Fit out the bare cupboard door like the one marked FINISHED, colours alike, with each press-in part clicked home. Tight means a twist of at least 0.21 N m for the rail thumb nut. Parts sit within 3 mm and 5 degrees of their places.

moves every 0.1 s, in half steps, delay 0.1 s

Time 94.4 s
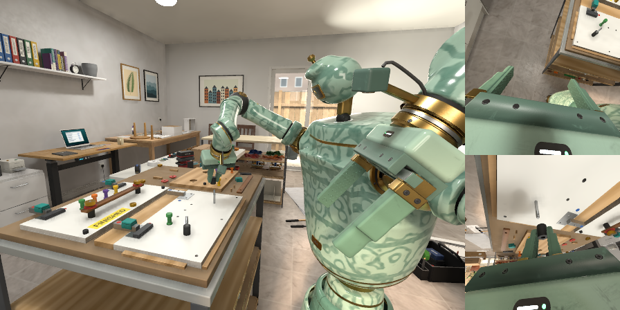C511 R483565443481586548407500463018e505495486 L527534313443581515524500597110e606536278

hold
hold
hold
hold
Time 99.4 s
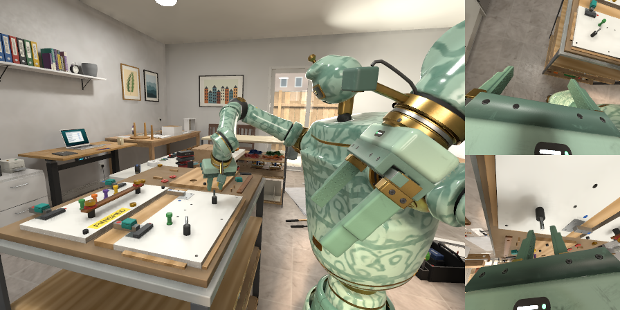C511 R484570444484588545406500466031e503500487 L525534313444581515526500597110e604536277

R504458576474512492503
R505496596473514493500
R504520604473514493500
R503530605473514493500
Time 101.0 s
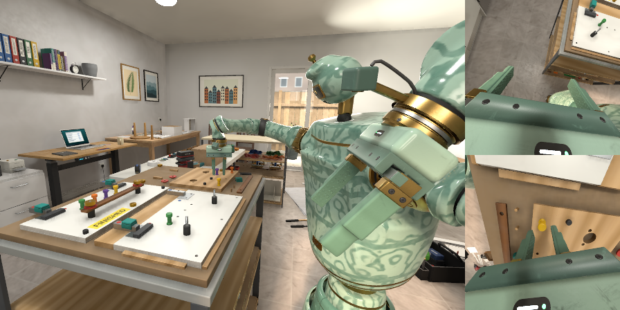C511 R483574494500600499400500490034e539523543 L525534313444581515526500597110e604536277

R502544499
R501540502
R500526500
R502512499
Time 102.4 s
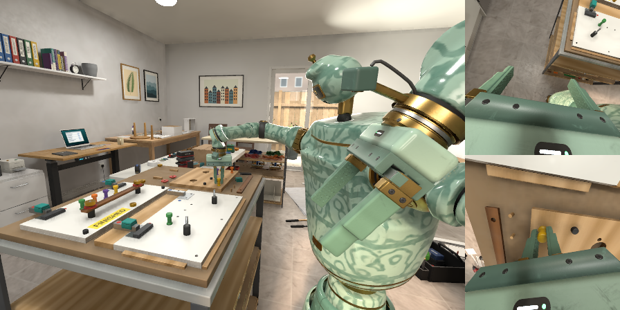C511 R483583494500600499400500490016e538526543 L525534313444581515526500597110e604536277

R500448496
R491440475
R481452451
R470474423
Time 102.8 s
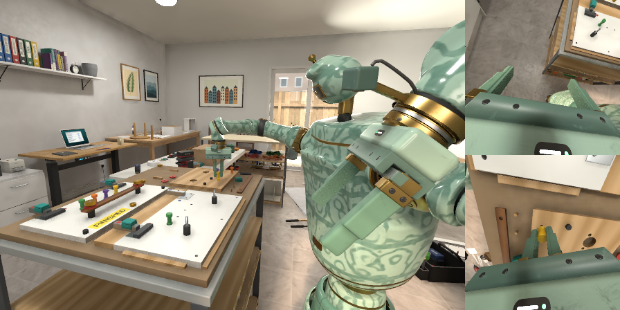C511 R482574490500600498400500490016e537523542 L525534313444581515526500597110e604536277

R462492406
R458502399
R458504399e430476430
R457506398
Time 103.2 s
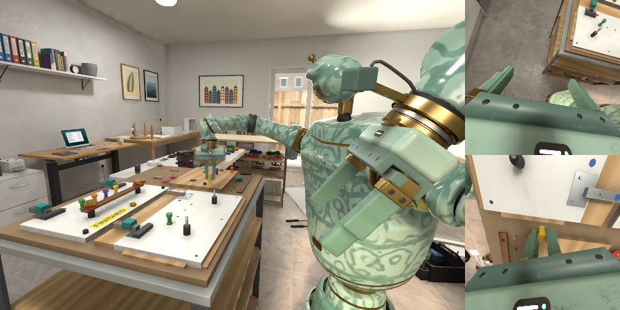C511 R475572471501600499401501490016e522517531 L525534313444581515526500597110e604536277

R457506398
R460510398
R460510403
R469516421
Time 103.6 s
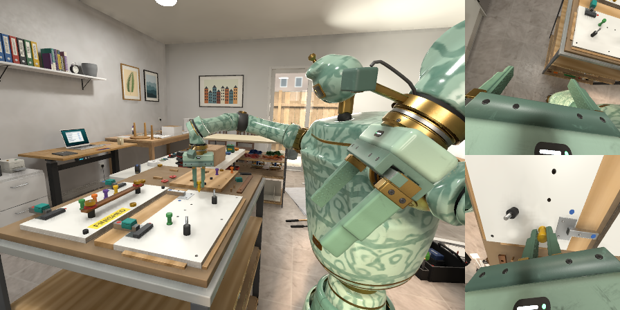C511 R467574449502600498401502490016e508514513 L525534313444581515526500597110e605536277

R478520446
R489516472
hold
hold
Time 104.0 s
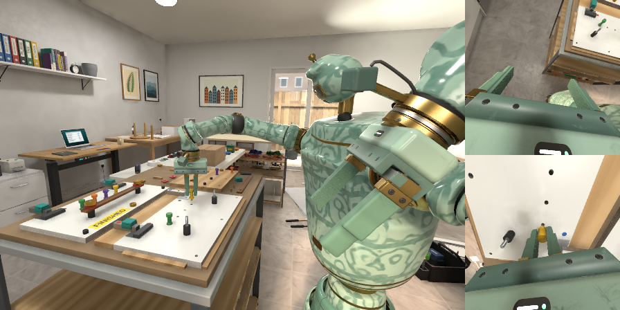C511 R463578439501600498401501490016e502516502 L525534313444581515526500597110e605536277

hold
R501508502
R501518502
R499518503498500501500
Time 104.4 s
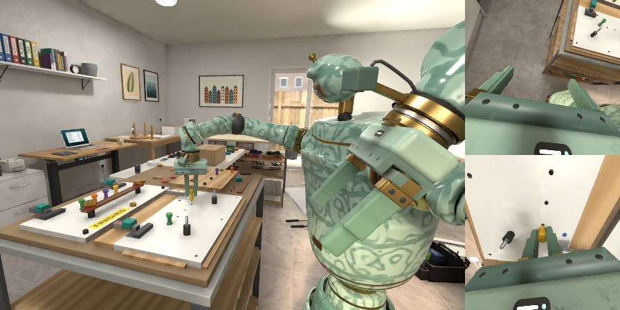C511 R463579439501600498401501490016e502516502 L525534313444581515526500597110e605536277

R498512501
R500510500
R502510499
hold
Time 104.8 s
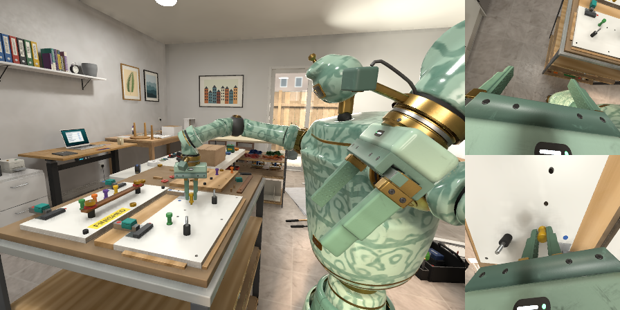C511 R463582439501600497400500490016e502519502 L525534313444581515526500597110e605536277

hold
hold
R501516502
R501526502
R501532502
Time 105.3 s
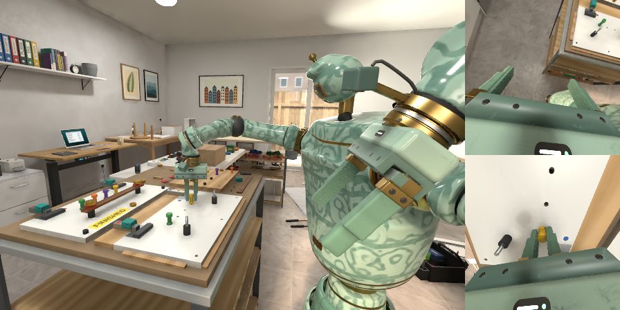C511 R463583439500600496400500490016e502519502 L525534313444581515526500597110e605536277

R501536502
R501536502
hold
hold
hold
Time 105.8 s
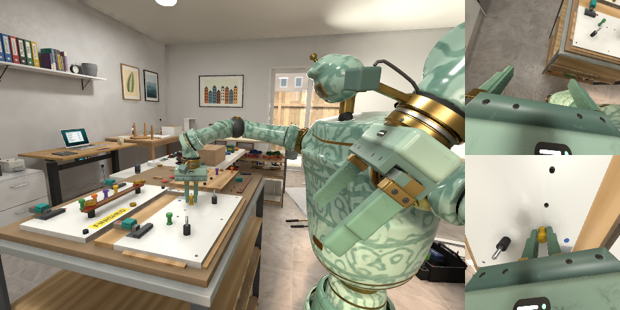C511 R463584439500600496401499490017e502521502 L526534313443581515526500597110e605536277

R501512502
R501498502
R501496502
R501494502
hold
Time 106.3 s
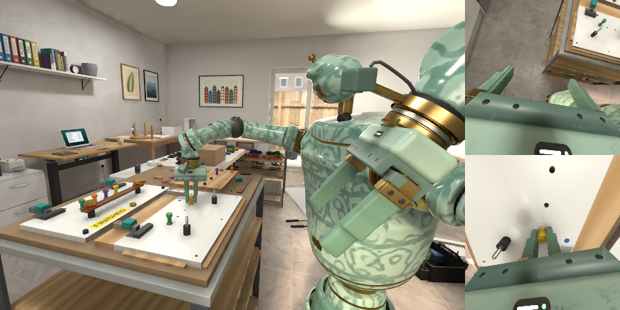C511 R463584439501600497400500490016e502520502 L525534313444581515526500597110e605536277

hold
R501494502502500499513
hold
hold
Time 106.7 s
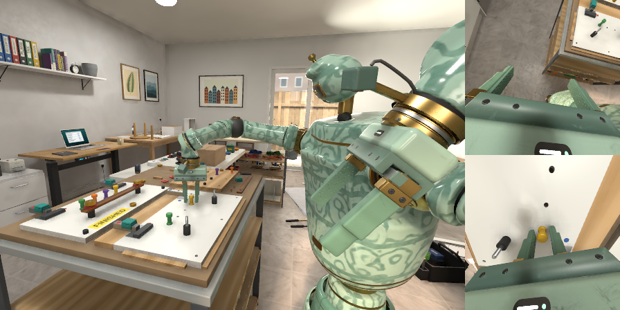C511 R463584439501600497400501490029e502520502 L525534313444581515526500597110e605536277

R503502501500500500500
R502496499
R501470502
R501442506
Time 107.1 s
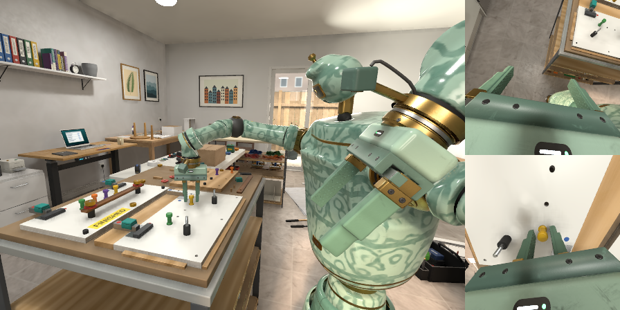C511 R463583439501600497401501490029e502520502 L525534313444581515526500597110e605536277

R507434528
R511442556
R515464586
R520486606500500500503
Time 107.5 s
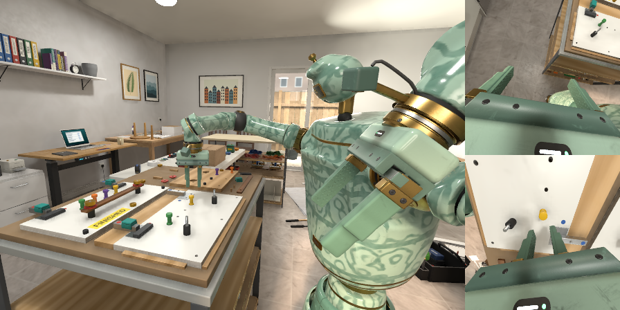C511 R464570447500600497401500490029e505514507 L525534313444581515526500597110e605536277

R522502614e556508585
R521506613
R521506613
R522504614
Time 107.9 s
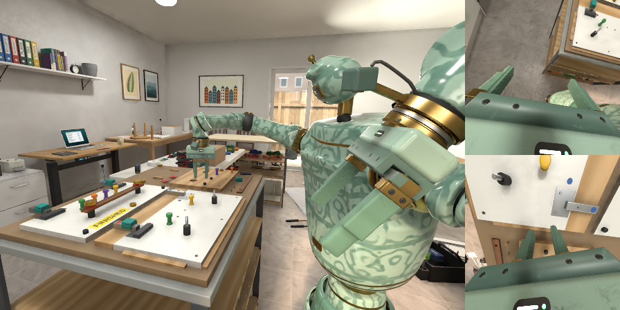C511 R468570470500600497400499490032e516515524 L525534313444581515526500597110e604537277

R523506616
R521506613502500499503
R521506613
R521506613
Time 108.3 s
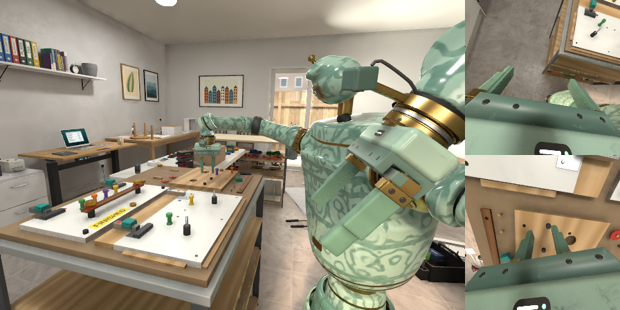C511 R471571494499600497401499490035e530520537 L525534313444581515526500597110e604536277

R522506614
R519506614
R519504614
R520504611
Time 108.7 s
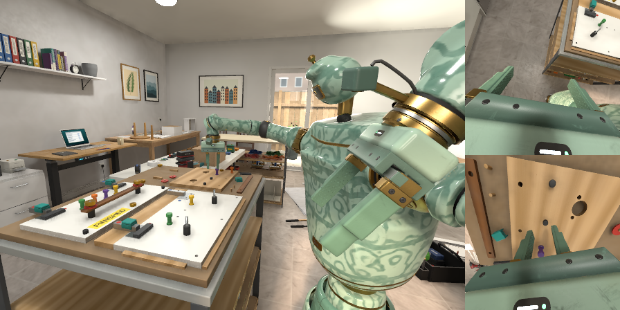C511 R475572519499600498400499490035e542526545 L525534313444581515526500597110e604536277

R518504591
R514504568
R508502537
hold
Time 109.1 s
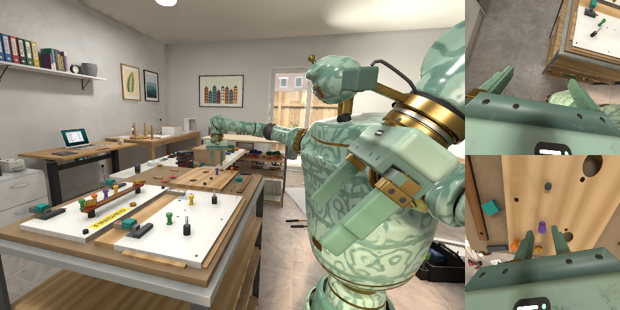C511 R478573537499600498400499490035e550529548 L525534313444581515526500597110e604536277

hold
R500498500
R500502500
R500518500
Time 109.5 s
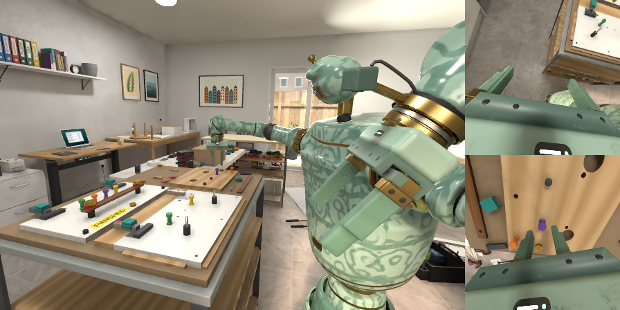C511 R478573537499600499400499490035e550529548 L525534313444581515526500597110e604536277

R501536497
R501542497
R502540499
R500528500
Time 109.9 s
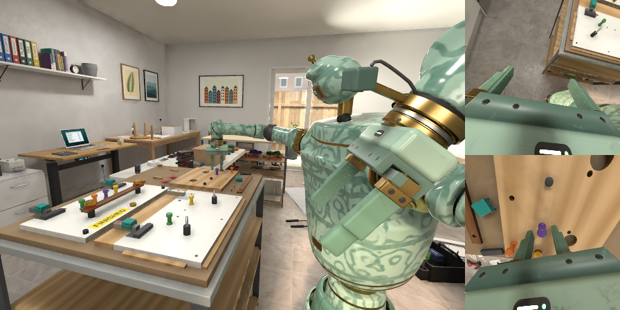C511 R478580537499600499400499490035e551530548 L525534313444581515526500597110e604536277

R500514500
R500504500
hold
hold
R502500499500500500464
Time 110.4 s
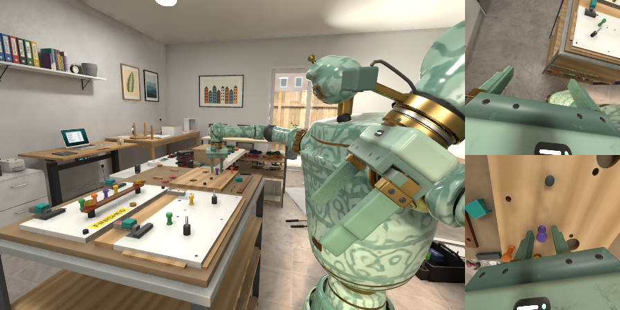C511 R478583537499600499400499490035e551530549 L525534313444581515526500597110e604536277

hold
hold
hold
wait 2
R500472500
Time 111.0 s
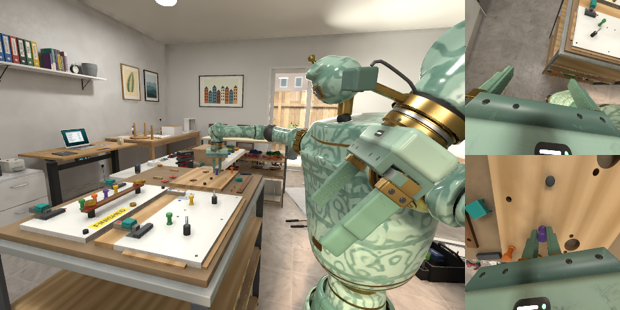C511 R478583537499600499400499490016e551530549 L525534313444581515526500597110e604536277

R500446496
R495438471
R490446443e474480492
R484464417e465474488
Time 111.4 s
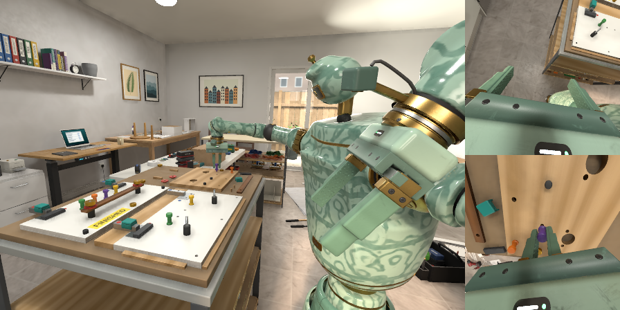C511 R477575534499600498400499490016e550529548 L525534313444581515526500597110e604536277

R482478400e456474484
R481488391e451476480
R479490392
R479490392
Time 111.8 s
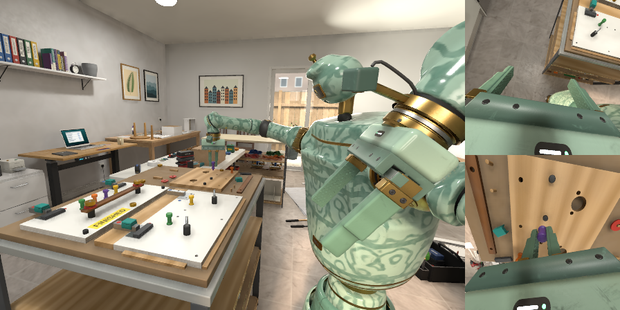C511 R474569515500600499400499490016e541524544 L525534313444581515526500597110e605536277

R480490389
R479490392
R478490390
R479490392
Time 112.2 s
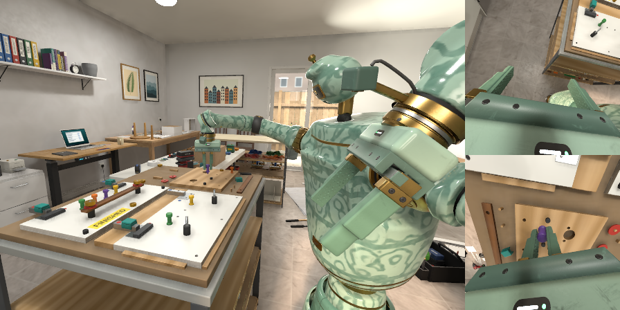C511 R470567491500600499401500490016e529519536 L525534313444581515526500597110e604536277

R481490391
R480490394e443472433
R479490392
R479490392
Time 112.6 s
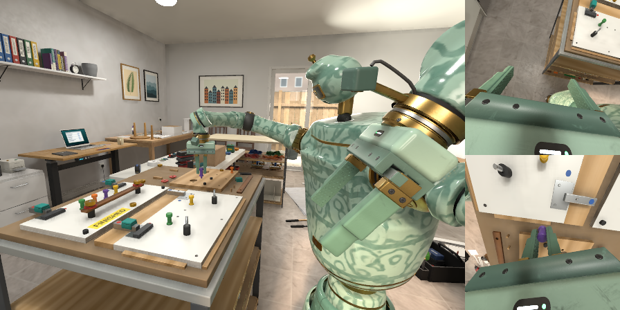C511 R467566468501600498401501490016e516514523 L525534313444581515526500597110e604536277

R481492391
R479496392
R479506395
R480528401
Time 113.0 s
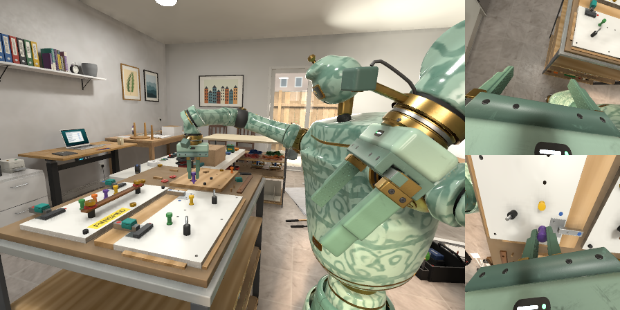C511 R463565445501600498401501490016e506510506 L525534313444581515526500597110e604536277

R483548415
R489558444
R495556475
R497536495
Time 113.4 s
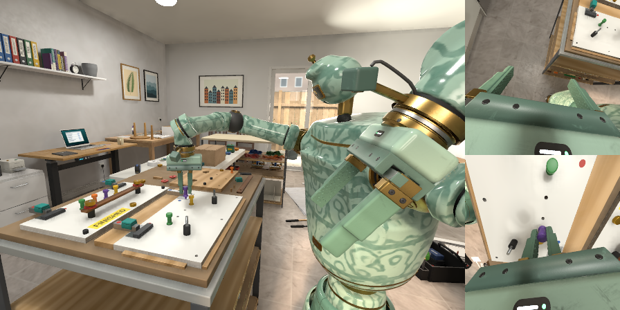C511 R460573427502600498401502490016e499514490 L525534313444581515526500597110e604536277

hold
hold
hold
R502508503
